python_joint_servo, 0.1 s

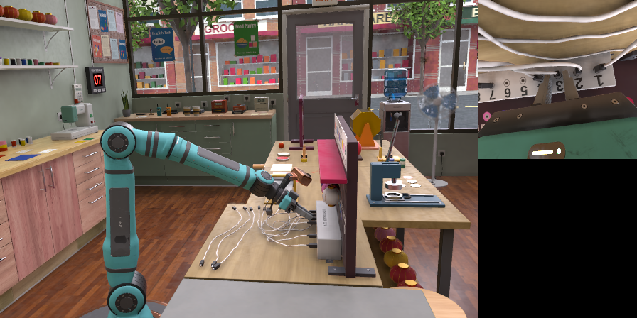R joints -24 -2 119 116 -21 -108, 736 228 46, 82 2 -57, -6 100 -5, 22. Camera 837 -1277 611, -23 95 -22, 97 23 -4
arm.servo_j([-0.427, -0.028, 2.072, 2.031, -0.368, -1.886])
arm.gripper.move(0.022)

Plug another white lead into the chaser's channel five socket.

arm.servo_j([-0.441, -0.076, 2.098, 2.048, -0.419, -1.851])
